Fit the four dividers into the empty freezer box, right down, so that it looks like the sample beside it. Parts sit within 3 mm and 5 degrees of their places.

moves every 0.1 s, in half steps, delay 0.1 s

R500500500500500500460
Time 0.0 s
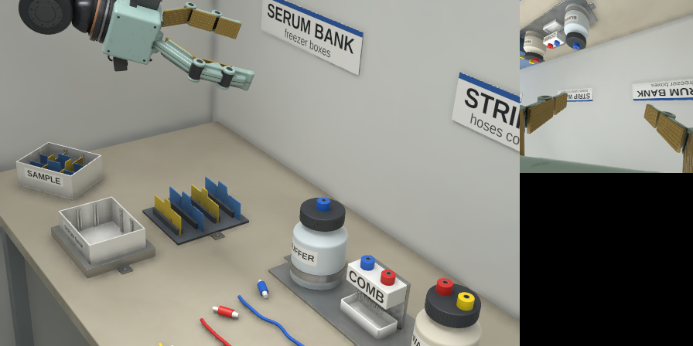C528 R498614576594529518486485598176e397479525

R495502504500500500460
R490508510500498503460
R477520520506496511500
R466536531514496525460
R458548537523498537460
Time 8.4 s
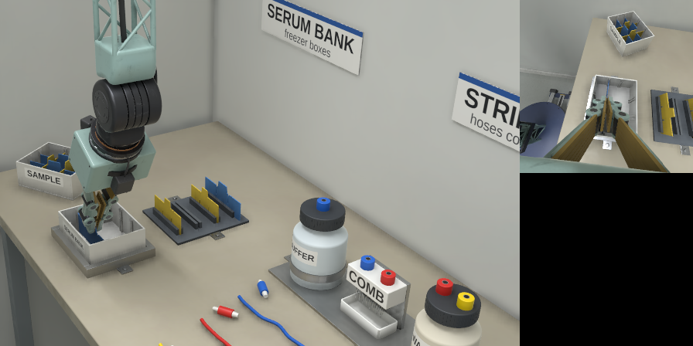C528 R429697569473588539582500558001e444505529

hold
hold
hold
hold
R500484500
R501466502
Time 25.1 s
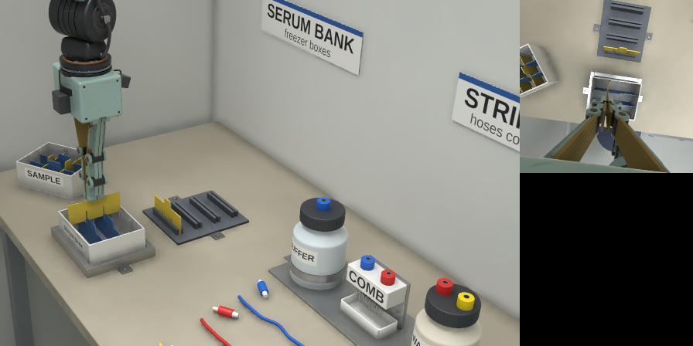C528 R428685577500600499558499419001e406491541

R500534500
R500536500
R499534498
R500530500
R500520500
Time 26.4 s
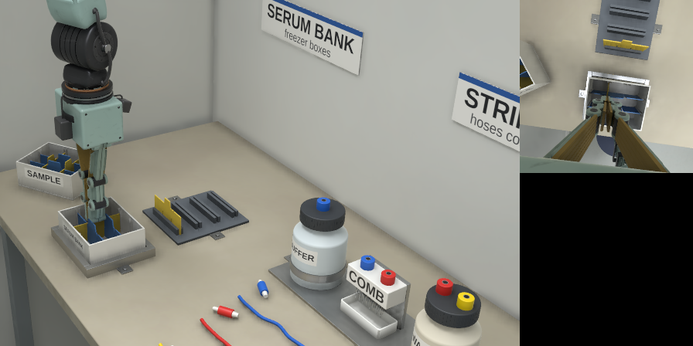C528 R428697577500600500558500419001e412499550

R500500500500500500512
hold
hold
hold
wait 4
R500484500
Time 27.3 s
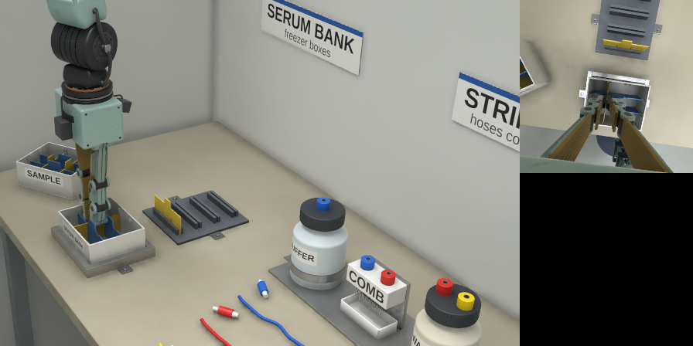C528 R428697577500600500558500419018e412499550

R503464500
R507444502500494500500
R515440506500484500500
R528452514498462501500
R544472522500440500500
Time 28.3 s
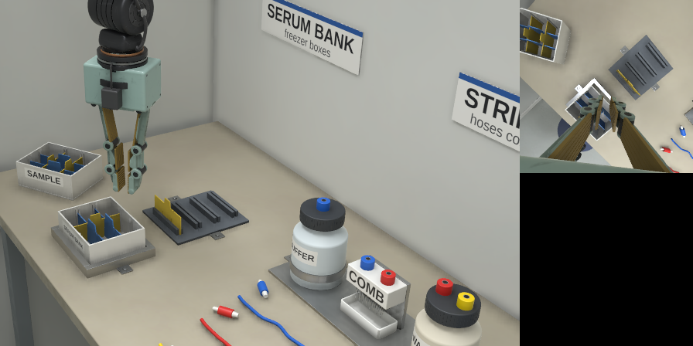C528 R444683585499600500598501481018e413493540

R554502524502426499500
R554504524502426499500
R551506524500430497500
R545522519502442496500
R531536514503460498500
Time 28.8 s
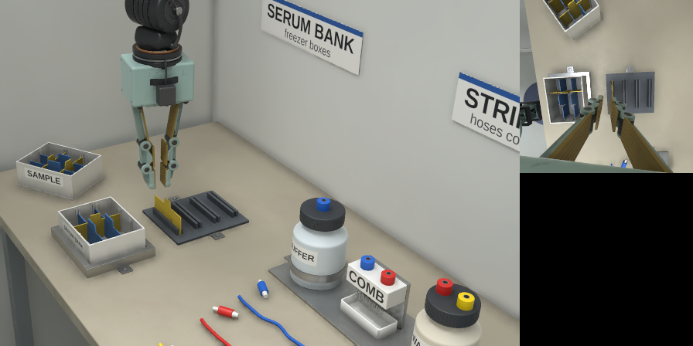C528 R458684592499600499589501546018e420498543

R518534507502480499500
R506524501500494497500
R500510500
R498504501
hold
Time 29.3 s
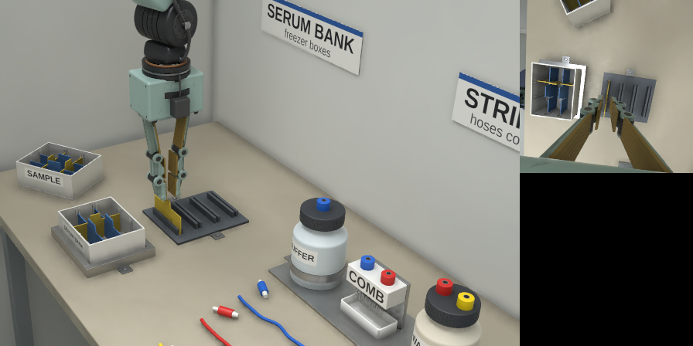C528 R462690593500600500582500558018e425504547

hold
R500514500
R500528500
R500532500
R500522500
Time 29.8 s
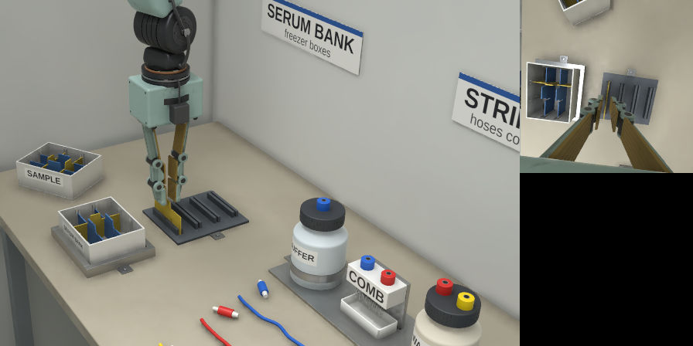C528 R461694593500600500582500557018e426505548

R500510500
hold
hold
R500500500500500500482
hold
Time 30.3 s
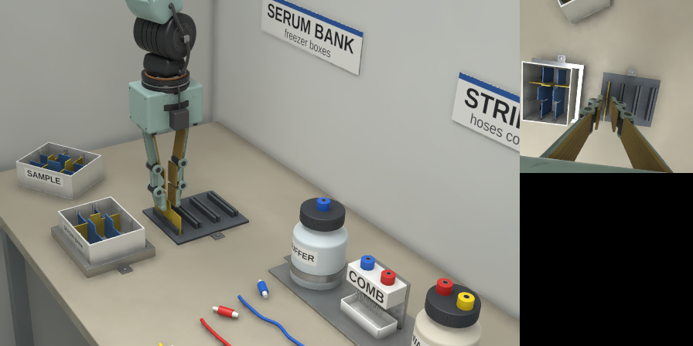C528 R461696593500600500582500557018e427507550

hold
hold
hold
hold
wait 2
R500484500
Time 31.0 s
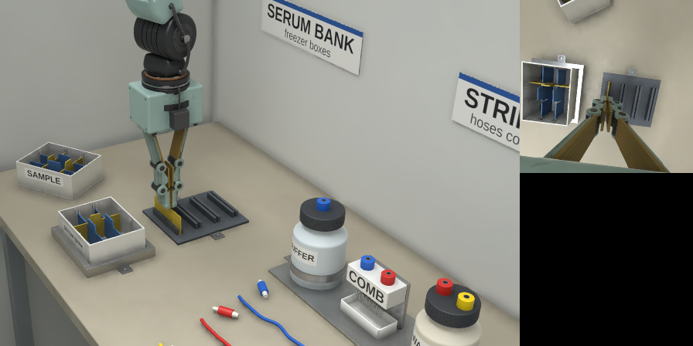C528 R461696593500600500582500557001e428507550

R500466500
R498438497
R492422493500504500500
R480426480500522500500
R468448471498542501500
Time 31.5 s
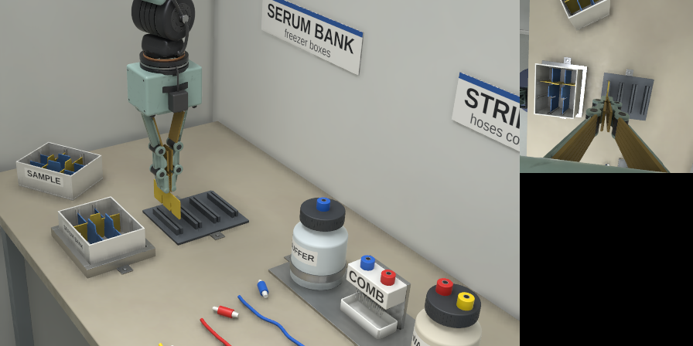C528 R461684593501600500583499556001e422499543

R463472465498560501500
R459486463498572501500
R459496463500578503500
R461498465498578504500
R462500463498578504500
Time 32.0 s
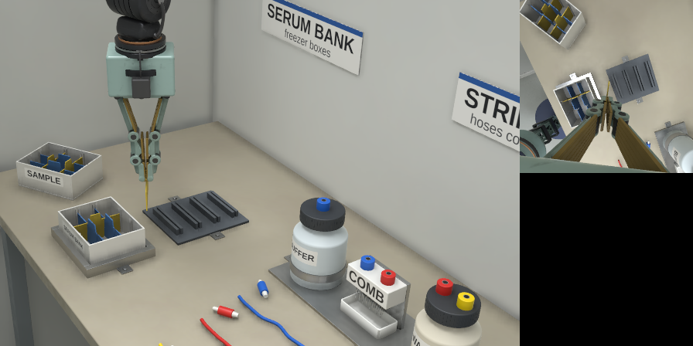C528 R451676583501600501600499503001e414490535

R459500463498578501500
R459500463498578501500
R459502463498576501500
R461506462497566502500
R462512463500554503500
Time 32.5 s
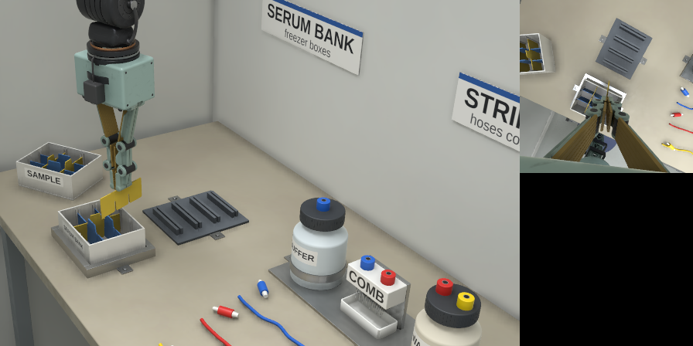C528 R441677573501600500577500436001e409486531

R473518475500530503500
R490520490498510501500
R497514500
R501506502
hold
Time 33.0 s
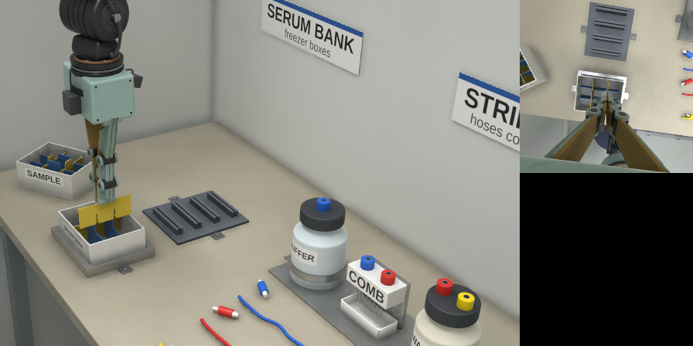C528 R435681568500600500558500418001e409487532

hold
R498508501
R498514501
R500522500
R500524500
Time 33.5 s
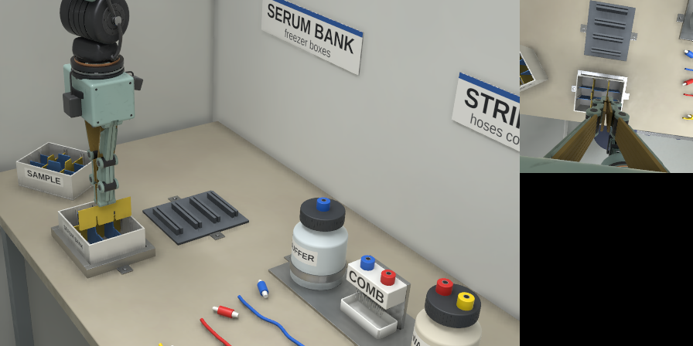C528 R435682568500600500558500419001e410488533

R500528500
R500530500
R500534500
R500538500
R500534500
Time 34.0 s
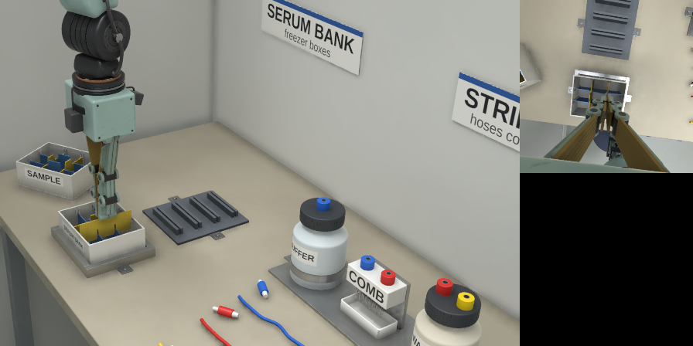C528 R435690568500600499558500419001e414493539

R499530498
R499520498
R500512500
R500504500
hold
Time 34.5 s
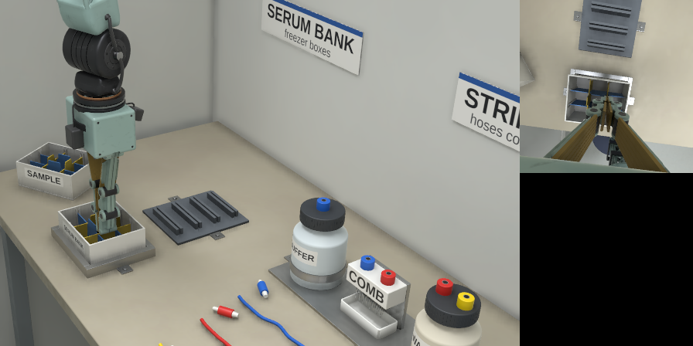C528 R435697568500600500558500419001e418498544

hold
R500500500
hold
hold
hold
R500500500500500500512
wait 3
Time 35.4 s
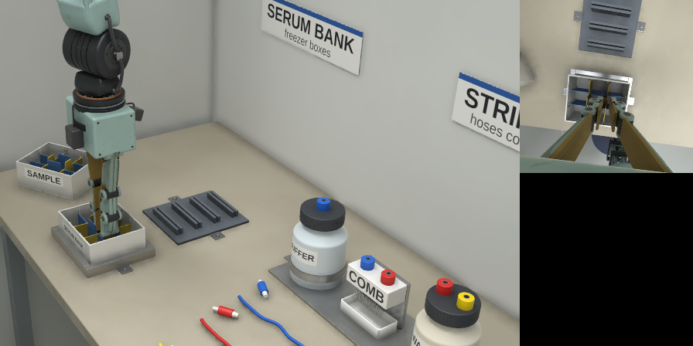C528 R435697568500600500558500419018e418498544

R500494500
R500478500
R500454500
R500424500
R500406500500500500540
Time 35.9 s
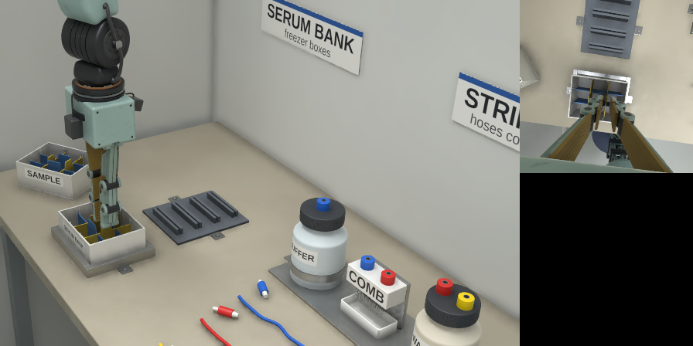C528 R435690568500600500558500419018e415494541

R500408500500500500540
R501426502500500500540
R501452502498500501540
R500474500498500501529
R500490500
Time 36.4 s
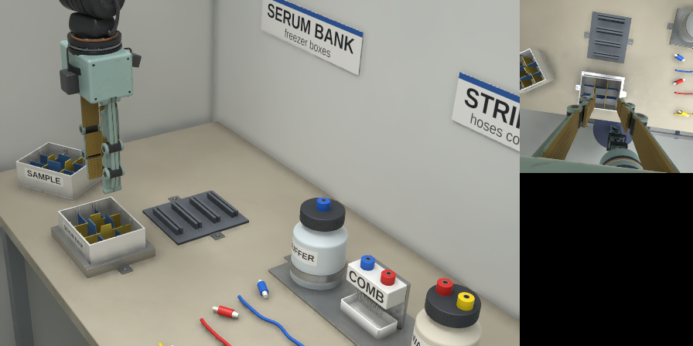C528 R435670568501600500558500419058e403481524

hold
hold
hold
hold
hold
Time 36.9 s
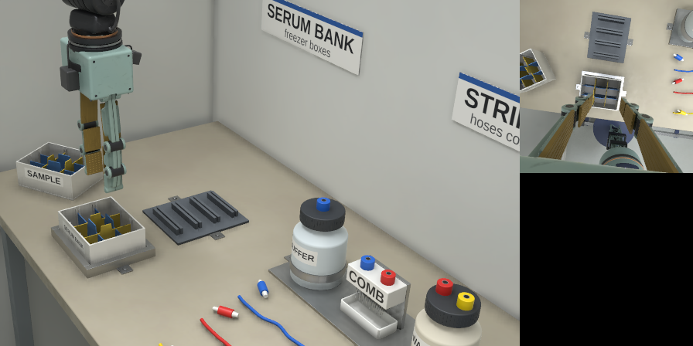C528 R435670568500600500558500419070e403481523

hold
hold
hold
hold
hold
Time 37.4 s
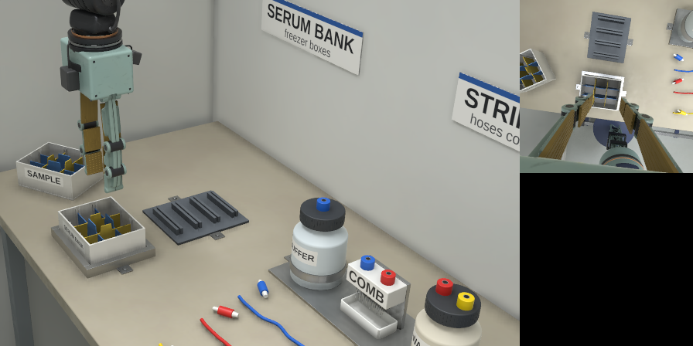C528 R435670568500600500558500419070e403481523

done
